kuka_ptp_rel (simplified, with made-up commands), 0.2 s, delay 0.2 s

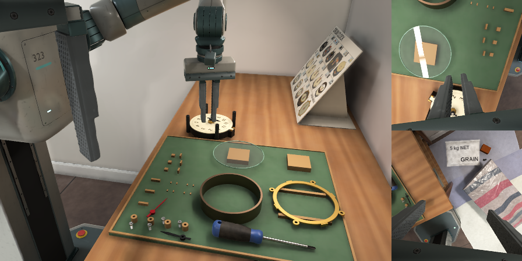R joints 151 71 -116 105 -63 116 -109, 427 -489 349, 0 0 -100, -58 -82 0, 128. L joints 115 31 -110 120 -74 75 13, 492 117 119, -1 3 -100, -95 -33 0, 18. Torso joints 618. Base. Camera 626 -665 508, -19 86 -48, 98 21 0

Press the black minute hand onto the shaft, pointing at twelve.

R: PTP_REL {A1 0.01, A2 -0.03, A3 0.01, A4 0.03, A5 0.04, A6 -0.01, A7 0.06}
L: PTP_REL {A1 -1.85, A2 -6.34, A3 2.57, A4 -4.70, A5 -0.73, A6 1.53, A7 -13.74}
